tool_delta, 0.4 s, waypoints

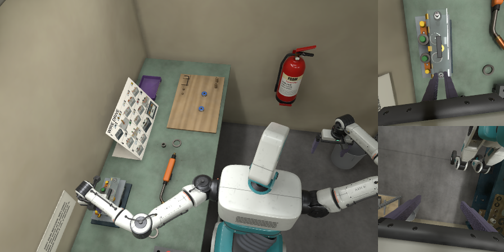R 598 1382 775, 0 100 0, -98 0 18, 128. L -540 1460 531, 0 100 0, 100 0 -9, 18. Base. Camera 1600, -6 82 57, 100 7 0

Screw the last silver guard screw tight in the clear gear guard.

L500500500500500500482 B500500500
